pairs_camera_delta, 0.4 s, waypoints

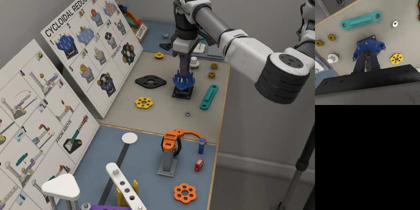R 85 -110 1109, -1 78 63, -39 58 -72, 16. Camera 697, 2 -78 -63

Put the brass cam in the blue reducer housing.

position x=+0 y=+11 z=+8 rotation rx=+0.0 ry=-0.3 rz=-0.1 grip=-16
